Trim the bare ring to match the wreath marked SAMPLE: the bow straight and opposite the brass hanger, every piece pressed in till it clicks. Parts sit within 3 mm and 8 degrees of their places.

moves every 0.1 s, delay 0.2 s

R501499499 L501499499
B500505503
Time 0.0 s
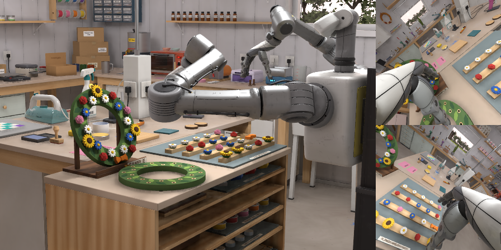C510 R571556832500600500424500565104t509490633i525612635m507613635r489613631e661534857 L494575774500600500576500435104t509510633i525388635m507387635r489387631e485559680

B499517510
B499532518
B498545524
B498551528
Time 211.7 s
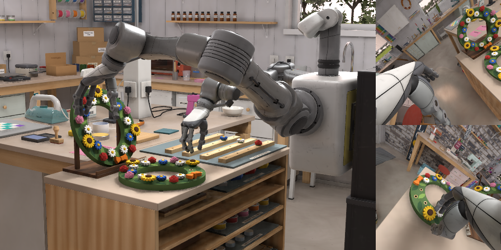C510 R510614765500600500427500432034t515527633i525577635m507579635r489543570e600555832 L440563649500600500583500444104t509510633i525388635m506387635r489387631e521519570

R516499550500505500500e532492506
R516500550500505499500e531493505
R517499549500505499500e527494503
R517499549500505500500
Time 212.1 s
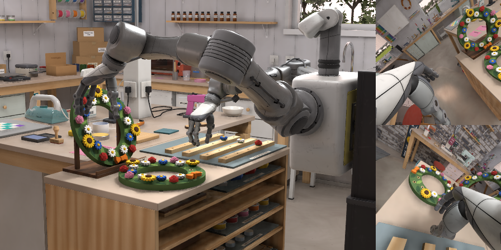C510 R516613784499600500423499436039t514523634i525578636m507579636r489543571e617552836 L440563649500600500583500444104t509510633i525388635m506387635r489387631e521519569

R517500550501505500500
R516499550501505499500
R516499549500505499500
R516500549500505500500
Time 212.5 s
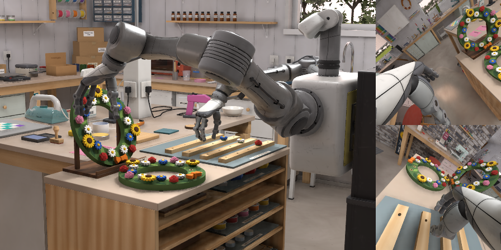C510 R524613809499600500418499443039t514523634i525578636m507579636r489543572e630550837 L440563649500600500583500444104t509510633i525388635m506387635r489387631e521519569

R516499549501505500500e514496499
R516499549501505500500
R516499549500505500500
R516501549500505499500
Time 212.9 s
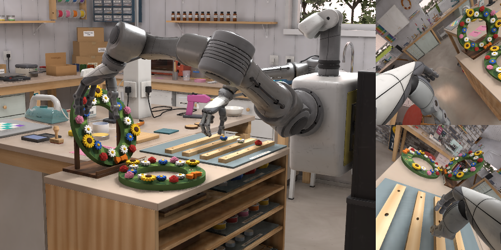C510 R530613827500600500414499449039t514523634i525578636m507579636r489543572e637549837 L440563649500600500583500444104t509510633i525388635m506387635r489387631e521519569

R516501549501505499500
R516502547501505500500
R515504543501505500500e496503501
R511506534501504500500
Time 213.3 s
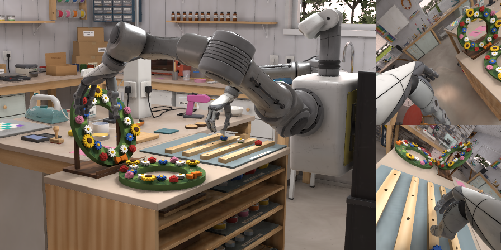C510 R537613852500600499410500456039t514523634i525578636m507579636r489543572e640550837 L440563649500600500583500444104t509510633i525388635m506387635r489387631e521519569

R507505521501503500500
R504504511
hold
hold
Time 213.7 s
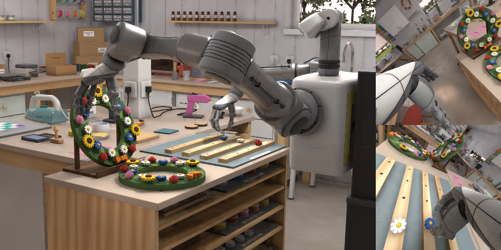C510 R542616867500600500408499462039t514523634i525578636m507579636r489543572e640552837 L440563650500600500583500444104t509510633i525388635m506387635r489387631e521519570

hold
hold
hold
hold
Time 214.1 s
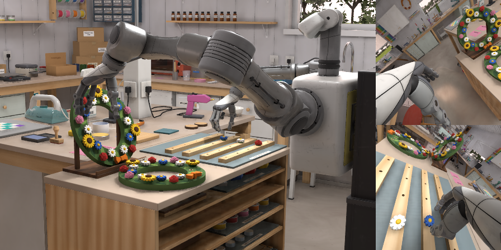C510 R543616868500600500408500462039t514523634i525578636m507579636r489543572e639552837 L440563649500600500583500444104t509510633i525388635m506387635r489387631e521519570

R501499498
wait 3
R500499500
hold
hold
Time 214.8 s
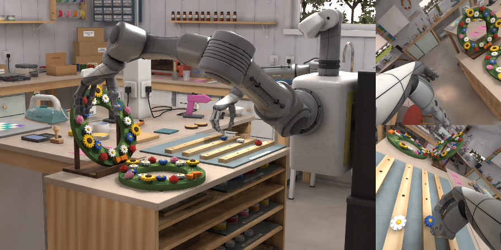C510 R543616868500600500407500462039t514523634i525578636m507579636r489543572e640552837 L440563649500600500583500444104t509510633i525388635m506387635r489387631e521519569

hold
R501507498
R501516497
R501519498
R501516499t500502500i500496500m500498500
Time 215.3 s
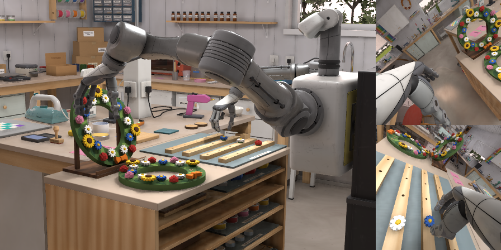C510 R542617868500600500407500462039t514523634i525578636m507579636r489543572e639553837 L440563649500600500583500444104t509510633i525388635m506387635r489387631e521519570

R501511499t501505500i500493500m500494500
R501507499i500493499
R501502499500500500500t501504500i500493499m500494499
Rt501504500i500498500m500494500
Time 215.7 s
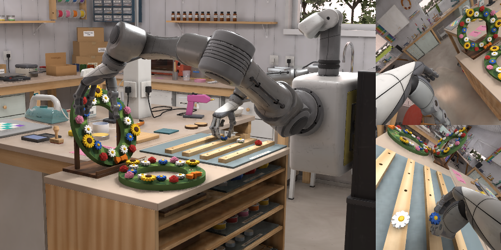C510 R542624867500600500407500462033t514525634i525574636m507576636r489543572e639556837 L440563650500600500583500444104t509510633i525388635m506387635r489387631e521519570

Rt500499500m500495500
Rt500506499i499496499m500498499
Rt502519495i499490497m500493496r500500497
R501499500t503527492i498487496m500489495
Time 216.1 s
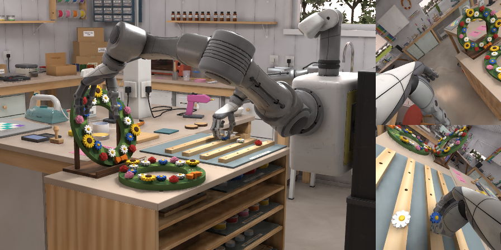C510 R542625867500600500407500462027t515527635i526571636m507570636r489543572e639557837 L440563649500600500583500444104t509510633i525388635m506387635r489387631e521519570

R501494500t502525492r500500497
R501488499t502525492i498486496m499489496r500500497
R501480499t502525492r500500497
R500475498t502524492r500500497
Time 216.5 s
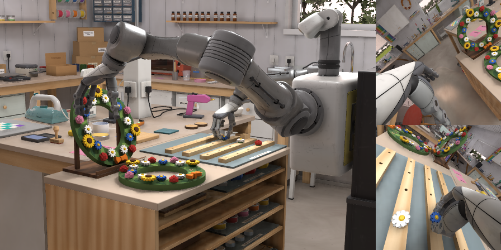C510 R542624867500600500407500462024t515530634i526570636m507569635r489543568e639556837 L440563650500600500583500444104t509510633i525388635m506387635r489387631e521519569

R498477492t502524492r500501497e500488499
R496480484t502524492i497485495r500501497
R493484471t502524492r500501497
R489488459t502524492
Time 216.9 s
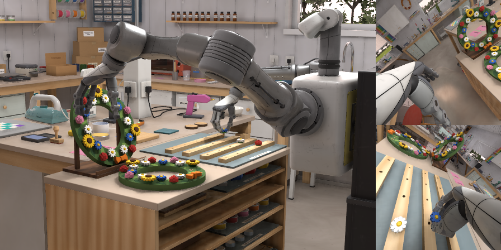C510 R542616866500600500407500462023t515530634i526570636m506568635r489544564e640552837 L440563650500600500583500444104t509510633i525388635m506387635r489387631e521519570

R487493453t502526492i498484495r500501498
R486497451499500500500t502529490i497482494m500488495
R486499450t503532488i497481493m500486494r500502499e494495500
R487500449t503534487i496480493
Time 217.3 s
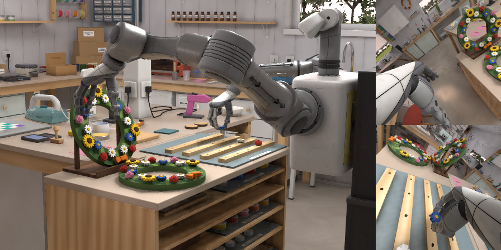C510 R537611850500600501407500462023t515530634i526570636m506568635r489545561e642548836 L440563649500600500583500444104t509510633i525388635m506387635r489387631e521519570

R487499449t503534487
R487499450t503534487
R486499450t503534487
R486500450t503533487e481502501
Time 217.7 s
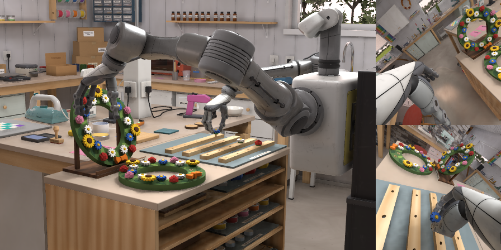C510 R531611828501600500407501462022t515530634i525570636m506568635r489547560e640547836 L440563649500600500583500444104t509510633i525388635m506387635r489387631e521519570

R487500451t503533487
R487499450t502533487
R487499450t502533487
R487500450t502533487
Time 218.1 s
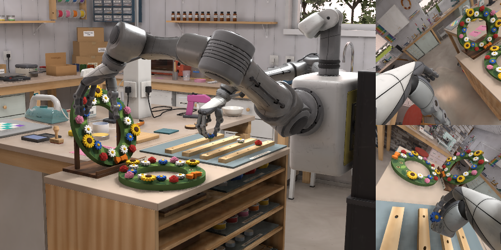C510 R524610807500600500407500462022t515531634i525570636m506568635r489547560e632548837 L440563649500600500583500444104t509510633i525388635m506387635r489387631e521519570

R487500450t502533487
R487499451t502533487
R487499451t502533487e462509493
R487500450t502533487
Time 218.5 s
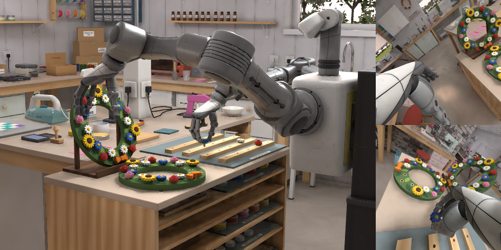C510 R517611785501600500407501462022t515531634i525570636m506568635r489547560e618552836 L440563649500600500583500444104t509510633i525388635m506387635r489387631e521519570

R487500450t502533487
R487501452t501533487
R488505455t501533487
R490507462t501533487i498479492
